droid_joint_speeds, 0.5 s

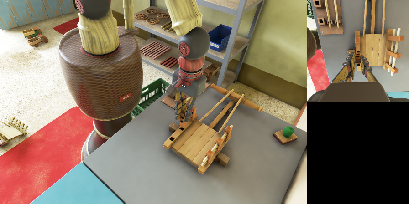R joints -6 10 34 103 0 33 -96, 522 50 120, 0 0 -100, 98 20 1, 16. Torso joints 256. Base. Camera 856 -344 689, -56 43 -71, 61 79 0

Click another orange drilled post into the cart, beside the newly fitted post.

[0.00, 0.05, 0.03, -0.02, 0.00, -0.06, 0.00, 1.00, 0.000, 0.000, 0.000, 0.000]
